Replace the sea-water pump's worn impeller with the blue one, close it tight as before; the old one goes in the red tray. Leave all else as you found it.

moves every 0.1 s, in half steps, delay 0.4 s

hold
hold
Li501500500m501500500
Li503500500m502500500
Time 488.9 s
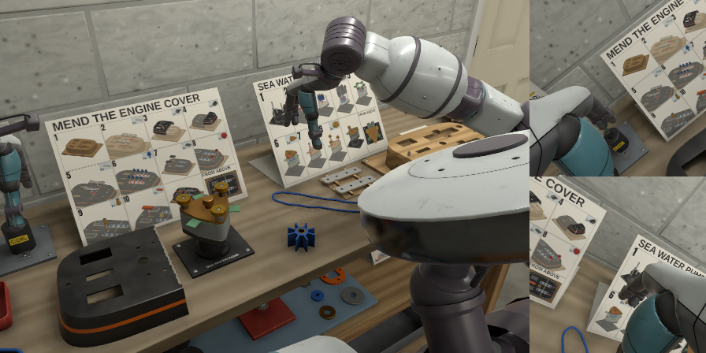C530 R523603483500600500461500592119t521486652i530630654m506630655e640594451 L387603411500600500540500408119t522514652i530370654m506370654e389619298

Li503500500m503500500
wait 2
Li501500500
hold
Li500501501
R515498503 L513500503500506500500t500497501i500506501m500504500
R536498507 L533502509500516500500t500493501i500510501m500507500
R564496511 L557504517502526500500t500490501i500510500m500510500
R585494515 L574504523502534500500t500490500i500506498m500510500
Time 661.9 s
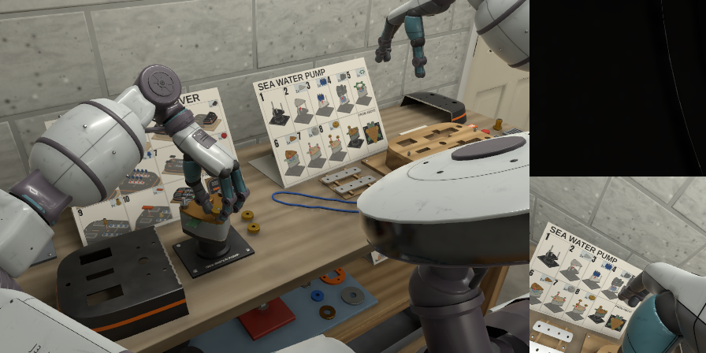C530 R582568503500600501461499592119t521488652i530628654m506628654e671585435 L475617424505600499408505540019t523461652i534422654m508422654e401601349

Lt501500500i500499500m500501500
Lt500501500m500499500
hold
Lt499500500i500499500m500499500
Lt500501500m500499500
Lt500504500i500496500m500496500
Lt500504500m500496499
hold
Lm501498500
L500486500500498500500t499501500i500499500
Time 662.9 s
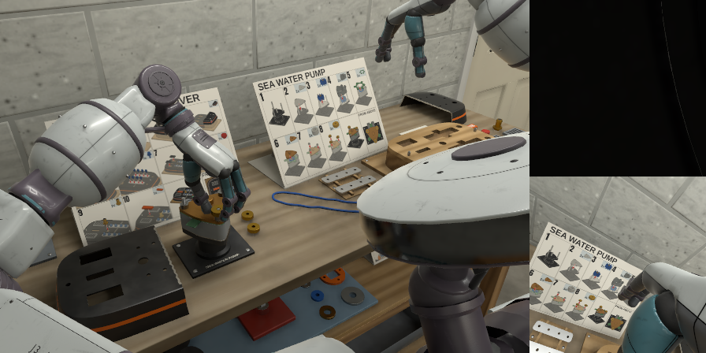C530 R582568503500600501461499592119t521488652i530628654m506628654e671585435 L475617424505600499408505540026t523465653i534419654m507419654e401601349

L500466500500494500500
L507462505500478500500i500499500e495476487
L519472512500456500500m501500500e491474477
L529488520500444500500e488486472
L535500529502438500500e488492472
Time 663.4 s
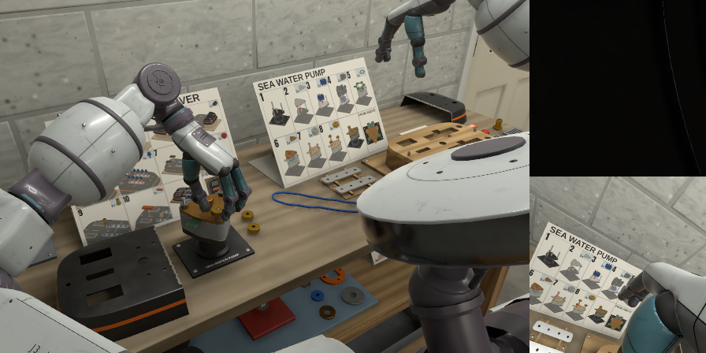C530 R582568503500600501461499592119t521488652i530628654m506628654e671585435 L475614424505600499408505538033t522468653i534416654m508415654e401600349

L536506535502436500500e491486475
L533506538502438500500e491484475
L525506542502438498500e494484481
L518506545502436498500e497478484
L511504551504436499500
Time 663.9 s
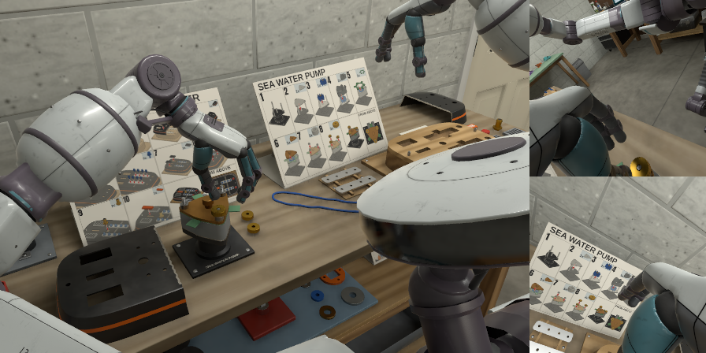C530 R582568503500600501461499592119t521488652i530628654m506628654e671585435 L483611431503600501401503489033t522468653i534415654m509415654e399595343

L507504552504438499500
L505504554502438500500
L505504554502438500500e509462506
L505504554504436501500
L505506552504436501500
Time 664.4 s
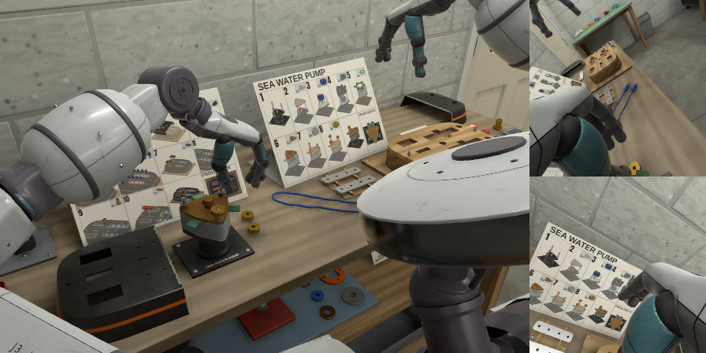C530 R582568503500600501461499592119t521488652i530628654m506628654e671585435 L487612443503600502423504436033t522468653i534415654m509415654e399588341

L504512546502438502500
L501518543502438502500
L502524536502436502500e528466535
L502530528502436502500
L503534522501438504500
